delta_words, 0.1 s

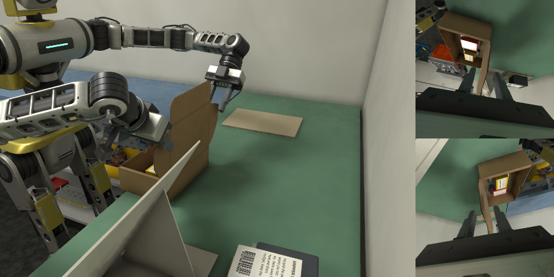R -106 316 624, 27 74 61, -89 -4 45, 40. L 22 317 875, -34 74 -58, 89 5 -46, 40. Base. Camera 511, 0 44 90, 100 0 0

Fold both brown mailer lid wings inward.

R right 5 down 12 away 9 L left 5 down 11 near 9 B500500500
